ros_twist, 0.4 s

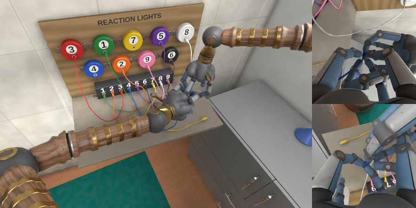R 688 -215 161, -10 16 -98, 84 54 0, 7, tips 0 -13 162, 124 0 174, 0 13 162, -116 0 177. L 667 -184 177, 52 -79 -34, 72 19 67, 21, tips 0 21 177, 21 0 177, 0 -19 177, -20 0 177. Base. Camera 169 184 821, 60 -24 -77, -33 -94 4

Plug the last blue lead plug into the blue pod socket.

right_twist: {linear: {x: 0.000, y: 0.000, z: 0.000}, angular: {x: 0.00, y: 0.00, z: 0.00}}
right_gripper: {position: 0.000}
right_thumb: {thumb_x: 0.000, thumb_y: 0.000, thumb_z: 0.000}
right_index: {index_x: 0.000, index_y: 0.000, index_z: 0.000}
right_middle: {middle_x: 0.000, middle_y: 0.000, middle_z: 0.000}
right_ring: {ring_x: 0.000, ring_y: 0.000, ring_z: 0.000}
left_twist: {linear: {x: 0.001, y: -0.002, z: -0.004}, angular: {x: 0.00, y: 0.00, z: 0.00}}
left_gripper: {position: 0.021}
left_thumb: {thumb_x: 0.000, thumb_y: -0.006, thumb_z: 0.004}
left_index: {index_x: -0.001, index_y: 0.000, index_z: 0.006}
left_middle: {middle_x: 0.000, middle_y: 0.001, middle_z: 0.005}
left_ring: {ring_x: 0.000, ring_y: 0.000, ring_z: 0.004}
cmd_vel: {linear: {x: 0.000, y: 0.000}, angular: {z: 0.000}}
